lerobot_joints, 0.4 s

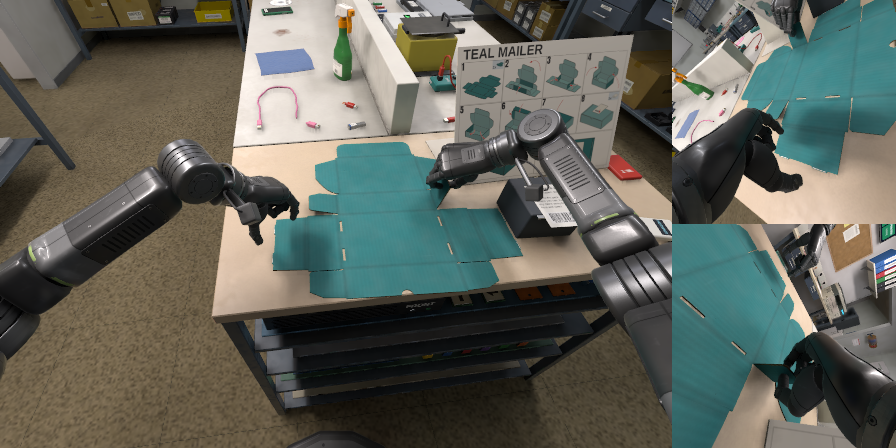R joints 60 30 -39 50 94 -75 -98, 626 -234 40, 37 15 -92, -5 99 14, 0, tips 18 37 106, 19 51 108, 6 45 65, -10 40 57, -21 39 52. L joints 54 40 -55 103 60 -67 7, 498 117 51, 0 0 -100, -72 70 0, 48, tips 15 -4 124, 15 -89 125, 6 -44 75, -10 -41 66, -21 -39 60. Torso joints 333. Base. Head 0 48. Camera 79 0 542, 65 0 -76, 0 -100 0
{"right_j1.pos": 59.5, "right_j2.pos": 30.4, "right_j3.pos": -39.0, "right_j4.pos": 49.8, "right_j5.pos": 93.7, "right_j6.pos": -74.5, "right_j7.pos": -98.4, "right_grip.pos": 0, "right_thumb_x.pos": 17.6, "right_thumb_y.pos": 36.7, "right_thumb_z.pos": 105.8, "right_index_x.pos": 19.1, "right_index_y.pos": 51.1, "right_index_z.pos": 108.0, "right_middle_x.pos": 6.4, "right_middle_y.pos": 44.7, "right_middle_z.pos": 65.3, "right_ring_x.pos": -9.5, "right_ring_y.pos": 40.3, "right_ring_z.pos": 57.4, "right_little_x.pos": -21.1, "right_little_y.pos": 39.2, "right_little_z.pos": 52.4, "left_j1.pos": 53.5, "left_j2.pos": 39.7, "left_j3.pos": -55.0, "left_j4.pos": 102.5, "left_j5.pos": 59.6, "left_j6.pos": -66.6, "left_j7.pos": 6.9, "left_grip.pos": 50, "left_thumb_x.pos": 14.8, "left_thumb_y.pos": -3.6, "left_thumb_z.pos": 124.1, "left_index_x.pos": 14.8, "left_index_y.pos": -89.4, "left_index_z.pos": 124.6, "left_middle_x.pos": 5.8, "left_middle_y.pos": -43.8, "left_middle_z.pos": 74.7, "left_ring_x.pos": -9.6, "left_ring_y.pos": -40.5, "left_ring_z.pos": 66.0, "left_little_x.pos": -21.4, "left_little_y.pos": -38.8, "left_little_z.pos": 59.5, "t1.pos": 333.2, "forward.pos": 0.0, "left.pos": 0.0, "turn_left.pos": 0.0, "pan.pos": 0.0, "tilt.pos": 48.1}

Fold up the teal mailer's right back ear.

{"right_j1.pos": 59.1, "right_j2.pos": 30.7, "right_j3.pos": -41.0, "right_j4.pos": 53.0, "right_j5.pos": 93.7, "right_j6.pos": -72.4, "right_j7.pos": -95.2, "right_grip.pos": 0, "right_thumb_x.pos": 18.6, "right_thumb_y.pos": 45.2, "right_thumb_z.pos": 101.7, "right_index_x.pos": 21.1, "right_index_y.pos": 43.0, "right_index_z.pos": 102.5, "right_middle_x.pos": 6.4, "right_middle_y.pos": 44.7, "right_middle_z.pos": 62.7, "right_ring_x.pos": -10.1, "right_ring_y.pos": 42.8, "right_ring_z.pos": 56.0, "right_little_x.pos": -21.1, "right_little_y.pos": 40.2, "right_little_z.pos": 51.6, "left_j1.pos": 53.6, "left_j2.pos": 39.7, "left_j3.pos": -55.0, "left_j4.pos": 102.5, "left_j5.pos": 59.7, "left_j6.pos": -66.7, "left_j7.pos": 7.0, "left_grip.pos": 50, "left_thumb_x.pos": 14.7, "left_thumb_y.pos": -3.7, "left_thumb_z.pos": 124.1, "left_index_x.pos": 14.9, "left_index_y.pos": -89.0, "left_index_z.pos": 124.4, "left_middle_x.pos": 5.8, "left_middle_y.pos": -43.8, "left_middle_z.pos": 74.8, "left_ring_x.pos": -9.6, "left_ring_y.pos": -40.6, "left_ring_z.pos": 65.9, "left_little_x.pos": -21.0, "left_little_y.pos": -39.0, "left_little_z.pos": 59.7, "t1.pos": 332.9, "forward.pos": 0.0, "left.pos": 0.1, "turn_left.pos": 0.0, "pan.pos": 0.0, "tilt.pos": 48.1}
